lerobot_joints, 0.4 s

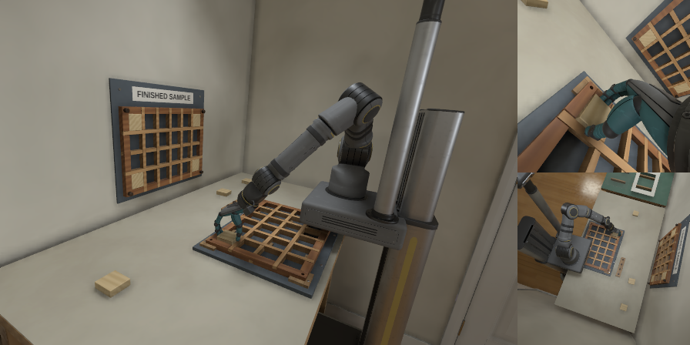R joints -97 49 -42 110 -10 17 81, 345 344 843, -3 1 -100, 100 -2 -3, 50, tips 13 7 104, 20 69 105, 6 69 105. Torso joints 581. Base. Camera 0 943 1236, 39 -88 -27, -90 -43 9
{"j1.pos": -97.0, "j2.pos": 49.3, "j3.pos": -41.5, "j4.pos": 109.8, "j5.pos": -10.0, "j6.pos": 16.6, "j7.pos": 81.0, "grip.pos": 62, "thumb_x.pos": 13.0, "thumb_y.pos": 6.5, "thumb_z.pos": 104.4, "index_x.pos": 19.7, "index_y.pos": 69.2, "index_z.pos": 105.1, "middle_x.pos": 5.7, "middle_y.pos": 68.9, "middle_z.pos": 104.7, "t1.pos": 581.4, "forward.pos": 0.0, "left.pos": 0.0, "turn_left.pos": 0.0}

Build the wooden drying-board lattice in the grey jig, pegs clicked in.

{"j1.pos": -96.4, "j2.pos": 49.6, "j3.pos": -41.0, "j4.pos": 109.6, "j5.pos": -9.9, "j6.pos": 16.5, "j7.pos": 80.8, "grip.pos": 66, "thumb_x.pos": 12.8, "thumb_y.pos": 5.1, "thumb_z.pos": 104.5, "index_x.pos": 19.9, "index_y.pos": 71.3, "index_z.pos": 105.0, "middle_x.pos": 5.9, "middle_y.pos": 71.1, "middle_z.pos": 104.6, "t1.pos": 581.1, "forward.pos": 0.0, "left.pos": 0.0, "turn_left.pos": 0.0}
